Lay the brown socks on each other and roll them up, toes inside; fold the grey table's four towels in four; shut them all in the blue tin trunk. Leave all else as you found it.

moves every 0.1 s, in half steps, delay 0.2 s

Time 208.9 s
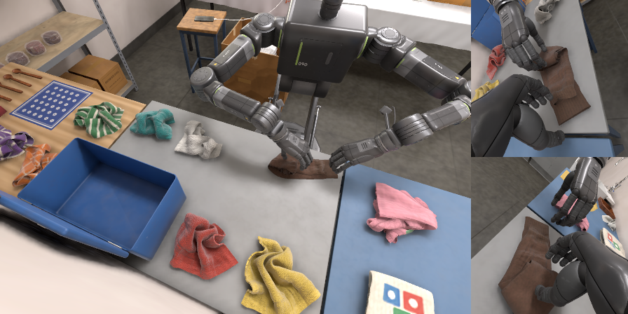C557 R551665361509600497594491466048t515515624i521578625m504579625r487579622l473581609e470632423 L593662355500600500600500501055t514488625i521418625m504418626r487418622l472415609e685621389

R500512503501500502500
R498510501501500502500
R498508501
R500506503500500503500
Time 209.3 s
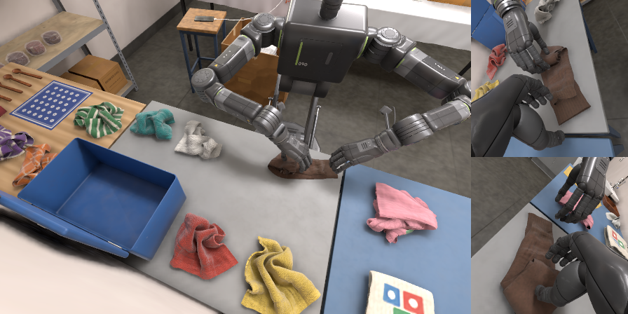C557 R551669361507600498594493466048t515515624i521578625m504579625r487579622l473581609e471633423 L593662355500600500600500501055t514488625i521418625m504418626r487418622l472415609e685621389

R500502503
hold
hold
Rt500502500i500498500m500497500r500497500l500498500
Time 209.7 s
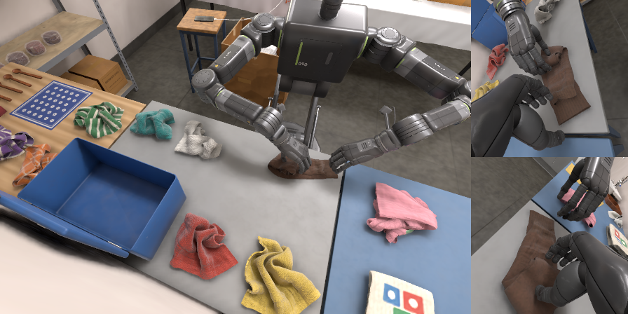C557 R551670361505600498594495466048t515515624i521578625m504579625r487579622l473581609e471634422 L593662355500600500600500501055t514488625i521418625m504418626r487418622l472415609e685621389

R497498503500500497500t500505500m500499500r500494500l500495500
Rt500502500m500498500r500498500l500498500
Rt500501500r500495500l500495500
R498498501499500498500t500505500i500497500m500497500
Rt500504500i500496500m500496500r500495500l500495500
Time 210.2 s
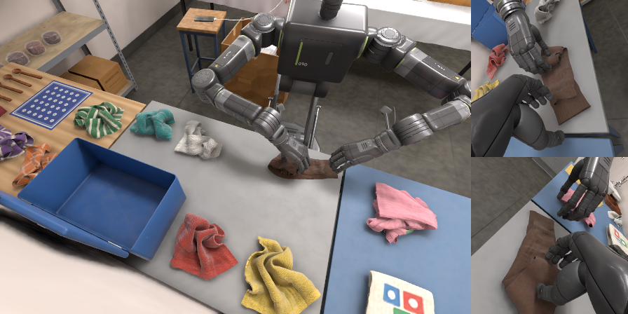C557 R551670361506600498594494466043t515518624i521576625m504577625r487575622l473577609e471634423 L593662355500600500600500501055t514488625i521418625m504418626r487418622l472415609e685621389

R498498504499500498500t500504500i500496500m500495500
R498496504499500498500t500504500i500496500m500495500r500496500l500497500
R497498503497500497500i500496500m500495500
Rt500504500i500496500m500495500r500496500l500496500
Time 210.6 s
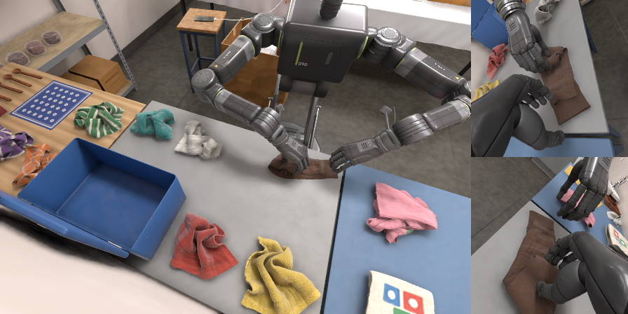C557 R550670361507600498594493466035t515522624i521572625m504572625r487570622l473572609e470634424 L593662355500600500600500501055t514488625i521418625m504418626r487418622l472415609e685621389

R498498501499500496500t500504500i500496500m500496500
Rt500504500i500496500m500495500r500496500l500496500
R497498503499500496500t500504500i500496500
Rt500504500i500496500m500496500r500496500l500496500
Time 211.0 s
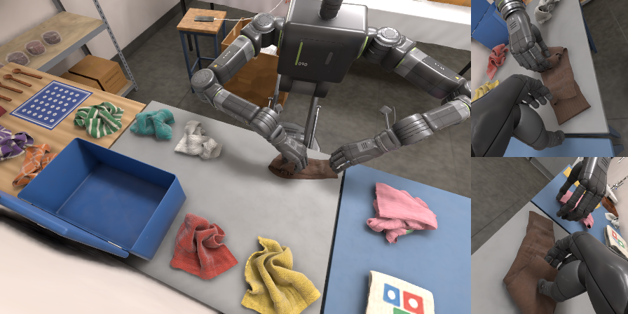C557 R550670361509600497594490466026t515526624i521567625m504566625r487566622l473568609e470635424 L593662355500600500600500501055t514488625i521418625m504418626r487418622l472415609e685621389

R497498503499500496500t500504500i500496500
R498498504498500494500t500503499i500499500r500495500l500495500
Rt500508498i500497499m500497499r500495500l500495500
Rt500508498i500496499
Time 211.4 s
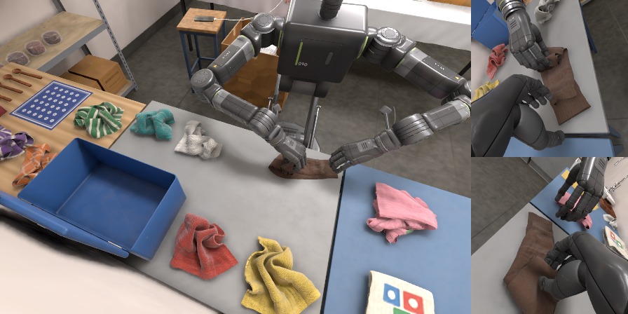C557 R550670361511599496593488466016t515531624i521562625m504562625r487562622l473564609e469636425 L593662355500600500600500501055t514488625i521418625m504418626r487418622l472415609e685621389

Ri500497499
Rr500499500l500499500
Rt501504499i500498500m500498500r500499500l500499500
hold
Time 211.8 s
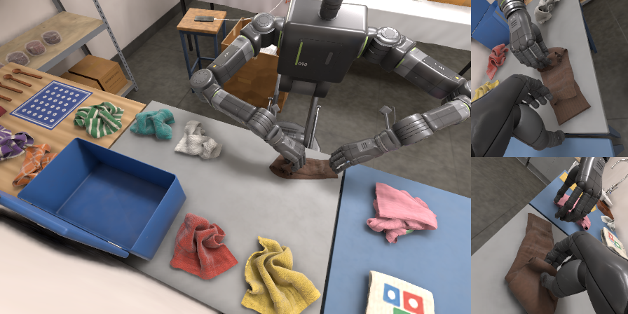C557 R550670361513599495593486466007t515537623i521560624m504559625r487557622l473559609e469636426 L593662355500600500600500501055t514488625i521418625m504418626r487418622l472415609e685621389

R498498501r500499500l500499500
Rt500504499i500497499m500498499r500498500l500498500
hold
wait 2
R500496503500500503500
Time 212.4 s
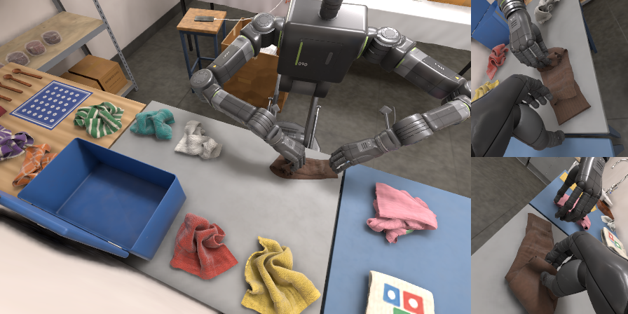C557 R550670361513599495593486466005t515538623i521559625m504558625r487554622l473556609e469636426 L593662355500600500600500501055t514488625i521418625m504418626r487418622l472415609e685621389

R500496503502500506500m500498500
R501494502505502512500
R501492502507502518500
R501490504507502520500
R501488504508502522500
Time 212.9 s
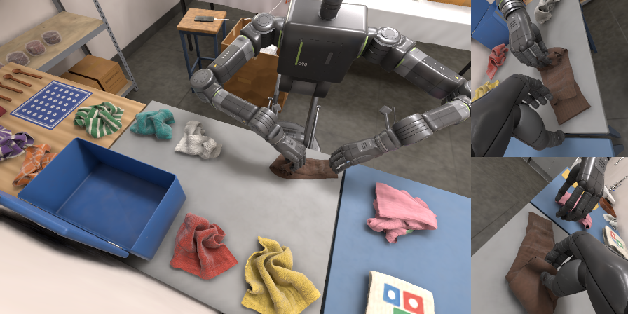C557 R550670361509600497593490465005t515538623i521559625m504557625r487554622l473556609e470635425 L593662355500600500600500501055t514488625i521418625m504418626r487418622l472415609e685621389

R498490504508504522500t501505499i500497500
R498490504510504523500
R497492505510504523500m500498499r500499500l499499500
R495492507510504523500t501506498i499496499m500497499r500498500l499498500
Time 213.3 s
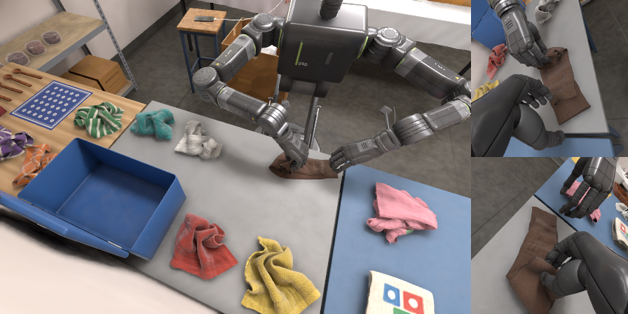C557 R549668362494600503593506464005t515538623i521558625m504557625r487554622l473556609e473629419 L593662355500600500600500501055t514488625i521418625m504418626r487418622l472415609e685621389

R494494508508504522500l500498500e520470480
R494494508508504522500e520470480
R491494508508504522500
R491496508510504521500
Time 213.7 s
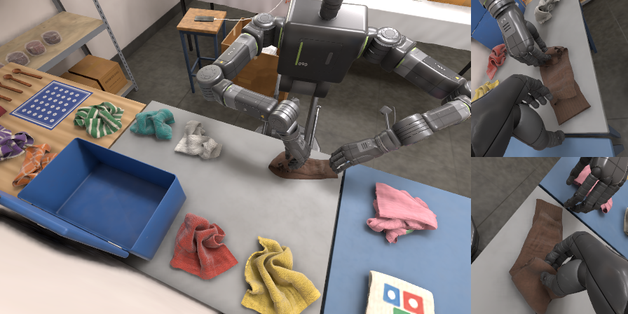C557 R548667363478597510589524462004t515538623i521558625m504557625r487553622l472555609e477624415 L593662355500600500600500501055t514488625i521418625m504418626r487418622l472415609e685621389

R490496506510504521500
R491498508511504522500
R491500508510504523500
R492500507511504522500
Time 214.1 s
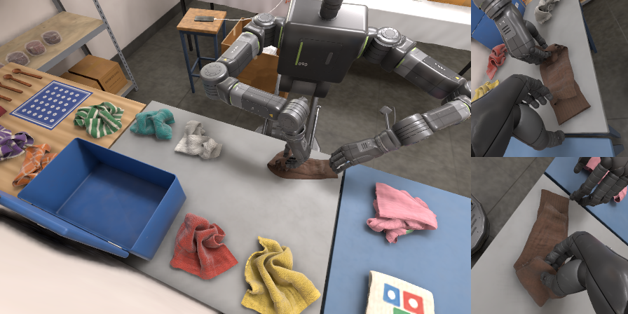C557 R546666364465592517584539462004t515538623i520558625m504556625r487552622l473554609e481619411 L593662355500600500600500501055t514488625i521418625m504418626r487418622l472415609e685621389

R492502507510504521500
R491502508510504521500
R490502506510504521500
R491500505509502519500
